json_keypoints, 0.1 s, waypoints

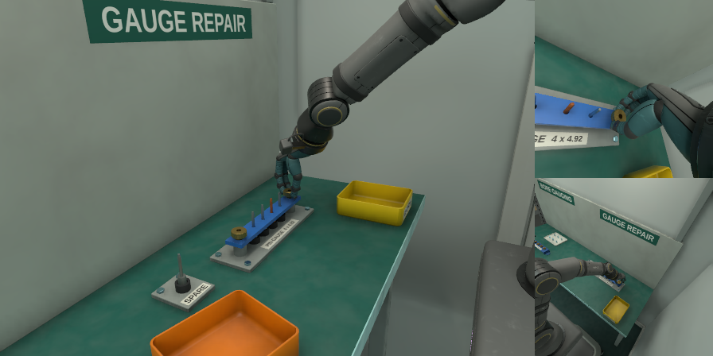R 524 -75 853, -1 0 -100, 85 -53 -1, 18, tips 14 25 104, 21 56 105, 5 55 105. Base. Camera 199 552 1142, 49 -80 -35, -86 -51 -3
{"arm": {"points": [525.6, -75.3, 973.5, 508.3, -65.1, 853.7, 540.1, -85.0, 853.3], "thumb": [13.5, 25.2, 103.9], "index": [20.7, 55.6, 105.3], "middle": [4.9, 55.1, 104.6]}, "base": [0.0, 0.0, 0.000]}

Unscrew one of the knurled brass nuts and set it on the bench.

{"arm": {"points": [525.6, -74.7, 974.2, 512.5, -74.7, 854.3, 536.3, -75.6, 854.1], "thumb": [12.6, 30.1, 102.9], "index": [19.5, 51.8, 104.4], "middle": [5.1, 54.8, 104.6]}, "base": [0.1, -0.3, 0.000]}
